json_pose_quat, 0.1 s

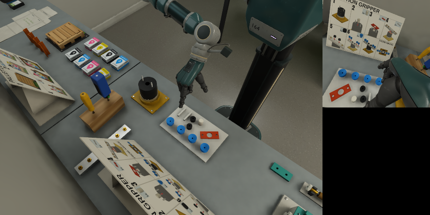R 413 14 181, -1 30 -95, 100 0 -1, 72, tips 15 -12 123, 15 106 124, 6 44 74, -10 40 67, -21 39 59. Base. Camera 731 334 765, -28 -50 -82, -83 56 -6
{"arm": {"position": [0.413, 0.014, 0.181], "rotation": [0.113, -0.697, -0.700, -0.105], "gripper": 0.072, "thumb": [0.015, -0.012, 0.123], "index": [0.015, 0.106, 0.124], "middle": [0.006, 0.044, 0.074], "ring": [-0.010, 0.040, 0.067], "little": [-0.021, 0.039, 0.059]}, "base": [0.000, 0.000, 0.000]}

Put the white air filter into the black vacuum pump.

{"arm": {"position": [0.412, 0.013, 0.157], "gripper": 0.071, "index": [0.016, 0.106, 0.124], "ring": [-0.010, 0.041, 0.067]}}
